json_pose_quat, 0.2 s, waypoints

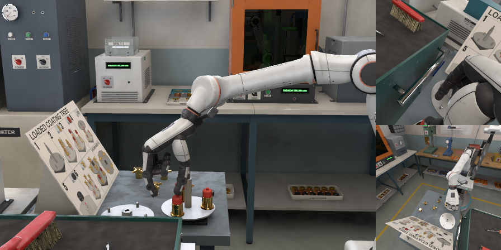R 699 0 106, -5 20 -98, 98 20 0, 22, tips 22 36 176, 21 98 179, 9 60 103, -14 57 93, -30 55 84. Base. Camera 567 1136 588, 6 -96 -26, -100 -6 0
{"arm": {"position": [0.699, 0.000, 0.106], "rotation": [0.083, -0.630, -0.770, -0.065], "gripper": 0.022, "thumb": [0.022, 0.036, 0.176], "index": [0.021, 0.098, 0.179], "middle": [0.009, 0.060, 0.103], "ring": [-0.014, 0.057, 0.093], "little": [-0.030, 0.055, 0.084]}, "base": [0.000, 0.000, 0.000]}

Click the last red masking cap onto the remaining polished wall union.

{"arm": {"position": [0.698, 0.001, 0.091], "rotation": [0.082, -0.629, -0.770, -0.066], "gripper": 0.021, "thumb": [0.022, 0.036, 0.177], "index": [0.021, 0.097, 0.179], "middle": [0.009, 0.061, 0.104]}}
